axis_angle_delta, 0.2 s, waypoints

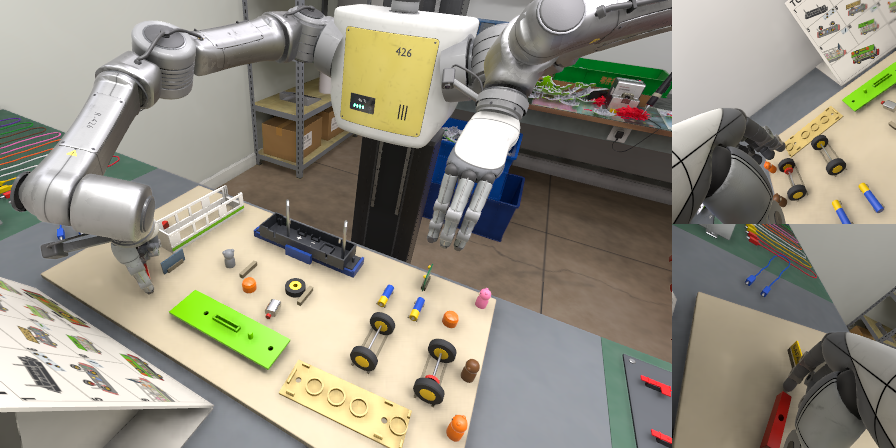R 681 -214 30, -2 2 -100, -56 -83 0, 44, tips 12 9 134, 16 92 135, 7 47 80, -11 43 71. L 473 257 216, 0 0 -100, -100 0 0, 104, tips 9 10 133, 25 -112 135, 6 -113 135, -11 -113 131. Base. Camera 943 293 505, -73 -35 -59, -47 88 6

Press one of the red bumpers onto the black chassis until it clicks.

right position: 0.0 0.1 0.0; rotation: 0.03 -0.99 0.14 0.1; thumb: 0.0 -0.1 0.0; index: 0.0 0.0 0.0; middle: 0.0 0.0 0.0; ring: 0.1 0.0 0.0
left position: 0.0 0.0 0.0; middle: 0.0 0.0 0.0
base: 0.0 0.0 0.0
